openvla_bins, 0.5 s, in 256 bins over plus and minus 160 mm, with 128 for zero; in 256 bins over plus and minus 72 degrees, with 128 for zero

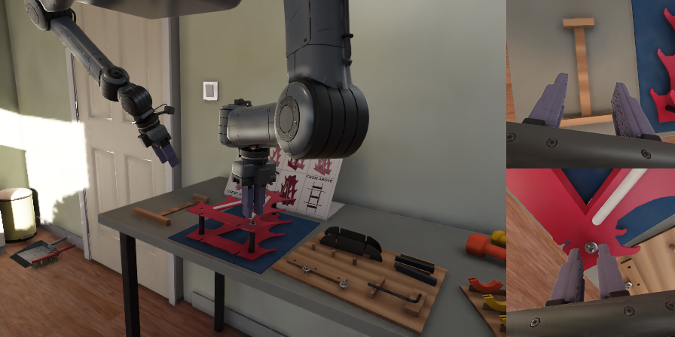R -1 102 783, -3 97 23, 85 -9 52, 20. L -267 -26 1026, 32 80 51, 67 20 -72, 53. Base. Camera 400, 4 -97 -24

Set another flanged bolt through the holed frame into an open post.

132 117 123 131 44 107 55 128 128 128 128 128 128 145 128 128 128
